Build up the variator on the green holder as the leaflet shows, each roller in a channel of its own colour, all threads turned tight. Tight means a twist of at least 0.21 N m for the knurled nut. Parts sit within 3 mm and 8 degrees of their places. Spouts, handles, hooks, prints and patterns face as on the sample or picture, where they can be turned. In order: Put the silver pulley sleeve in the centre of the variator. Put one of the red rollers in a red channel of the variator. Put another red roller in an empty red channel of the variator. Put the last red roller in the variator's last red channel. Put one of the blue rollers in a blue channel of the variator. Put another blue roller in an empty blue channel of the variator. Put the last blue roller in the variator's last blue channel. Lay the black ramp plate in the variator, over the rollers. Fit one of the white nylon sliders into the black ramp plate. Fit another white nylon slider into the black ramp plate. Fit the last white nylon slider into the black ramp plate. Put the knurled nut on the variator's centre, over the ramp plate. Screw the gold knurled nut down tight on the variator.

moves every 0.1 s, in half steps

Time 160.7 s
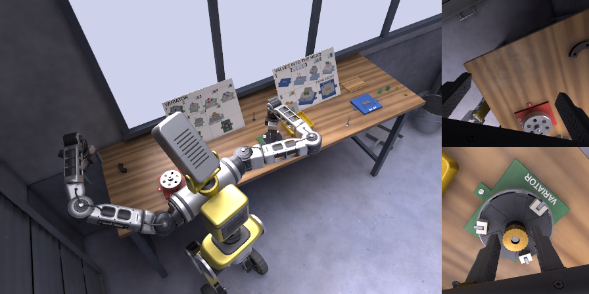C550 R547825533500600500488500401041e579769469 L337775450500600500521500598110e356740383

R500500500500386500500e499506503
R500500500500386500500
R500500500500386500500e500504500
R500500500500386500500
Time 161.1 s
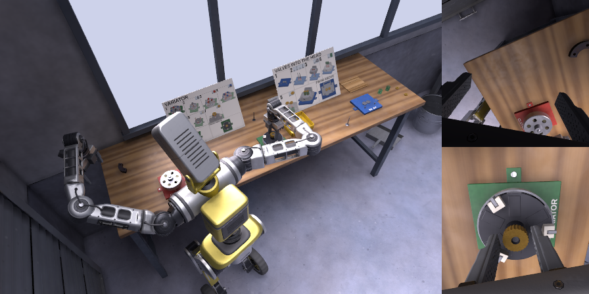C550 R547825533500600500567500425041e580770469 L337775450500600500521500598110e356740383

R500500500500386500500e500504500
R500500500500386500500
R500500500500384500500e499506503
R500500500498384501500
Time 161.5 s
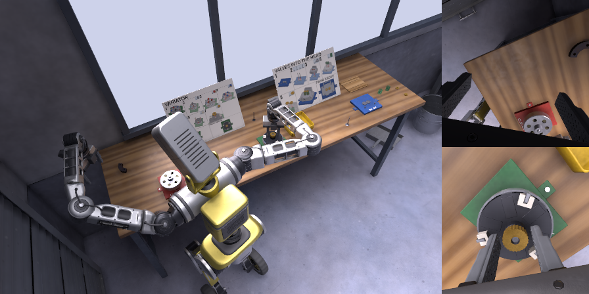C550 R547825533501600500600499501041e580771469 L337775450500600500521500598110e356740383

R500500500498386501500e499506503
R500500500500386500500
R500500500501386502500e501504497
R500500500501386502500
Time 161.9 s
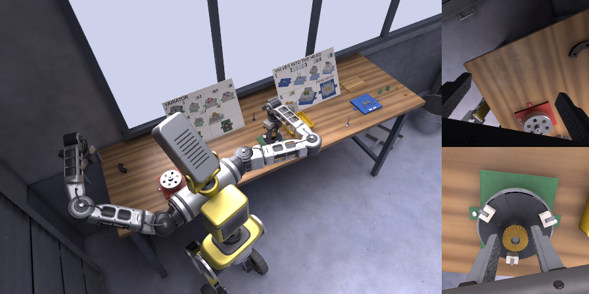C550 R547825533500600500573500568041e580771469 L337775450500600500521500598110e356740383

R500500500500386500500e499506503
R500500500500386500500
R500500500500386500500e500504500
R502500499500386500500
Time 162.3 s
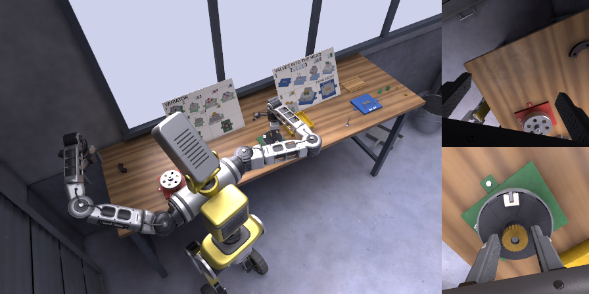C550 R547825533500600500487500599041e580772469 L337775450500600500521500598110e356740383

R500500500500386500500e499506503
R500500500500386500500
R500500500500384500500e499506503
R500500500500384500500
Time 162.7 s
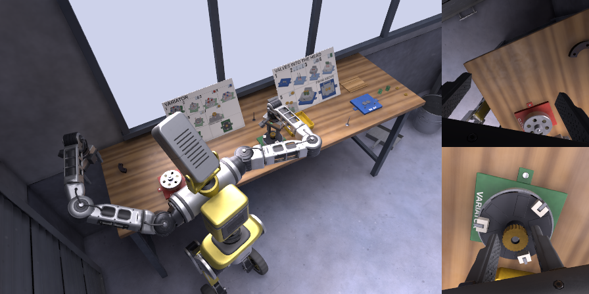C550 R547825533500600500417500555041e580773469 L337775450500600500521500598110e356740383

R500500500500390500500
R500500500500406500500e499504503
R500500500500426500460
R500500500500458500500
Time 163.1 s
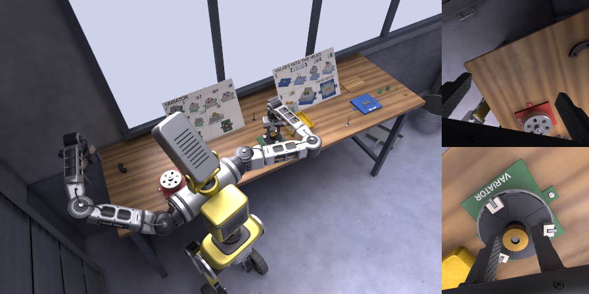C550 R547825533500600500400500494041e580773469 L337775450500600500521500598110e356740383

hold
R500500500500498500500
R500500500500504500500
R500500500500528500500
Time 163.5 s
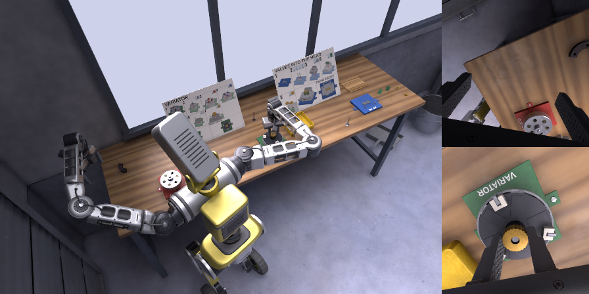C550 R547825533500600500401500483031e580773469 L337775450500600500521500598110e356740383

R500500500500558500500
R500500500500586500500e500500500
R500500500500604500500
R500500500500612500500e499504503
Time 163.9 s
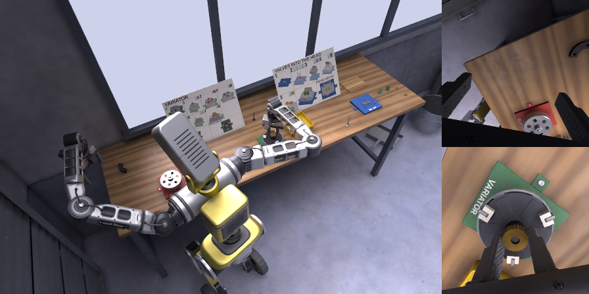C550 R547825533500600500408500540031e580773469 L337775450500600500521500598110e356740383

R500500500500614500500
R500500500500614500500
R500500500500614500500e500498500
R500500500500614500500
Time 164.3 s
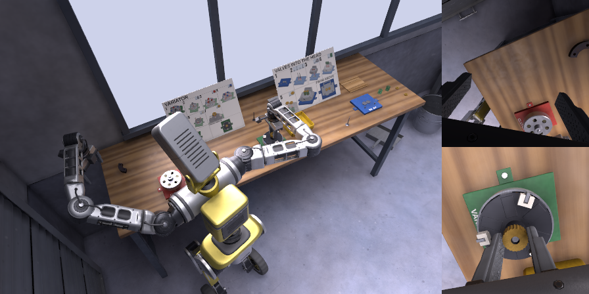C550 R547825533500600500469500595031e580772469 L337775450500600500521500598110e356740383

R500500500500614500500e500500500
R500500500500614500500
R500500500500616500500e500498500
R500500500500616500500
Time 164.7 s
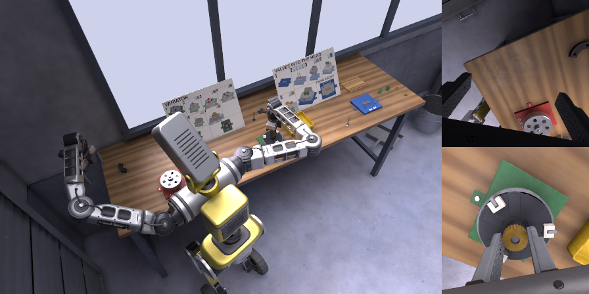C550 R547825533500600500551500586031e580772469 L337775450500600500521500598110e356740383

R500500500500614500500e499502503
R500500500500614500500
R500500500500614500500
R500500500500614500500e500498500
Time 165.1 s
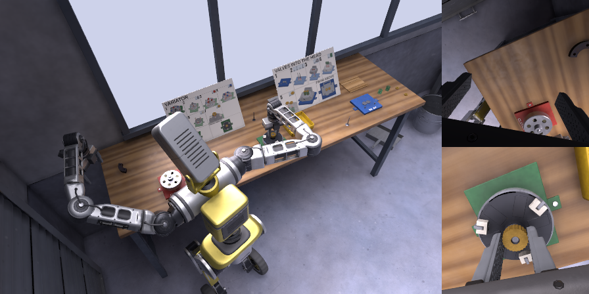C550 R547825533500600500596500529031e580771469 L337775450500600500521500598110e356740383

R500500500500616500500
R500500500500616500500e500500500
R500500500500614500500
R500500500500614500500e500498500
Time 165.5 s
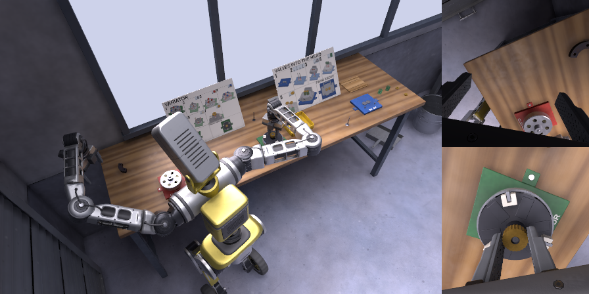C550 R547825533500600500579500439031e580770469 L337775450500600500521500598110e356740383

R500500500500614500500
R500500500500614500500e500496500
R500500500500614500500
R500500500500616500500e500496500
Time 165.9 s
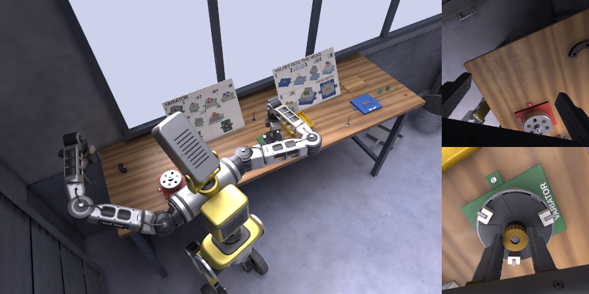C550 R547825533500600500506500400031e579769469 L337775450500600500521500598110e356740383

R500500500500612500500
R500500500500596500500e500500500
R500500500500574500500
R500500500500542500500
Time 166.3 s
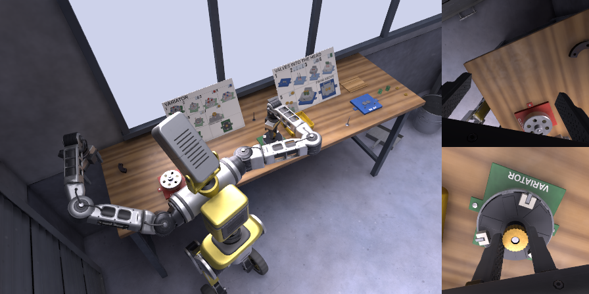C550 R547825533500600500440500420031e579769469 L337775450500600500521500598110e356740383

hold
hold
hold
R500500500500500500510
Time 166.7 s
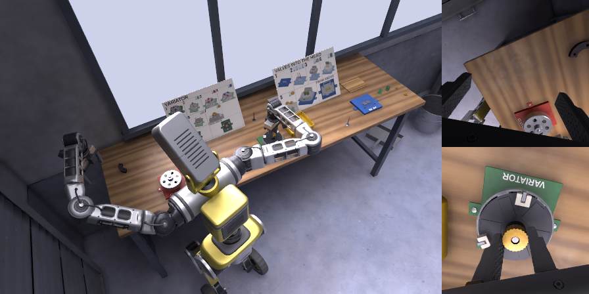C550 R547825533500600500435500424031e579768469 L337775450500600500521500598110e356740383

R500500500500496500500
R500500500500472500500
R500500500500442500500e499504503
R500500500500414500500
